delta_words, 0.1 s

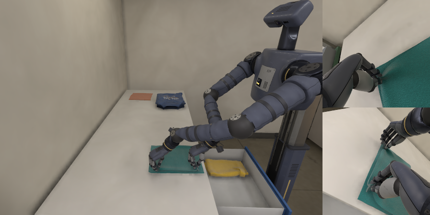R 185 654 777, 0 100 0, -100 0 3, 0, tips 14 39 125, 22 52 126, 4 51 126, -13 47 122, -28 49 109. L -24 655 777, 0 100 0, 100 0 7, 0, tips 16 -37 124, 22 -51 126, 5 -49 126, -12 -47 122, -28 -49 109. Base. Camera 1487, 0 38 93, 100 0 0

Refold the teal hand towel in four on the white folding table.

R right 2 tipaway 0t501496498i499510499m500513499r499519501l499517502 L left 2t500504498i499489499m499485499r499481501l498483501
